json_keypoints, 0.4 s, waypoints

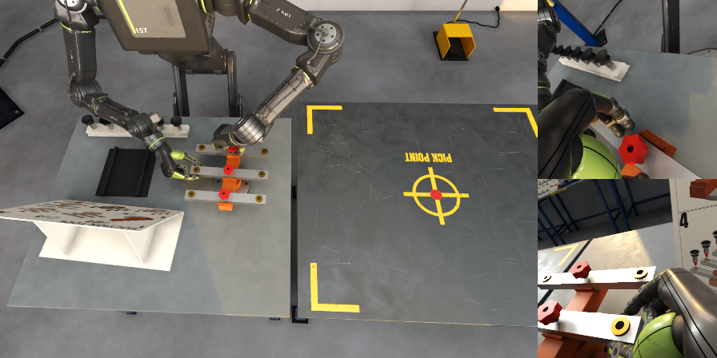R 431 107 81, 2 84 -54, 100 -3 -1, 13, tips 16 26 124, 17 65 125, 6 45 63, -10 43 56, -22 42 51. L 351 218 104, 1 0 -100, 54 84 1, 49, tips 15 -15 124, 23 -79 126, 6 -79 125, -10 -40 66, -21 -40 60. Base. Camera 897 385 965, -45 -4 -89, -5 100 -3
{"right": {"points": [428.8, 6.6, 145.7, 414.3, 107.8, 80.7, 447.7, 107.0, 80.5], "thumb": [16.3, 26.4, 123.6], "index": [16.7, 64.6, 125.0], "middle": [6.3, 45.0, 62.5], "ring": [-10.5, 43.0, 55.6], "little": [-21.8, 41.5, 51.2]}, "left": {"points": [350.3, 218.1, 223.8, 370.1, 247.2, 104.0, 332.5, 189.3, 103.6], "thumb": [15.1, -14.9, 124.3], "index": [23.3, -78.9, 125.8], "middle": [5.9, -78.9, 125.1], "ring": [-9.7, -40.3, 65.6], "little": [-21.5, -39.5, 59.5]}, "base": [0.0, 0.0, 0.000]}

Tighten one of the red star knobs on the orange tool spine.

{"right": {"points": [428.8, 6.5, 146.1, 420.7, 107.6, 81.2, 441.0, 107.1, 81.0], "thumb": [20.1, 60.3, 109.7], "index": [20.9, 32.5, 109.9], "middle": [6.3, 45.0, 62.4], "ring": [-10.7, 43.3, 55.2], "little": [-20.9, 40.6, 51.9]}, "left": {"points": [349.4, 220.4, 223.3, 345.2, 251.4, 103.3, 356.4, 189.5, 103.4], "thumb": [15.1, -17.4, 124.3], "index": [23.3, -75.9, 125.8], "middle": [5.9, -76.9, 125.1], "ring": [-9.8, -40.8, 65.3], "little": [-21.3, -39.6, 59.6]}, "base": [0.0, 0.1, 0.000]}
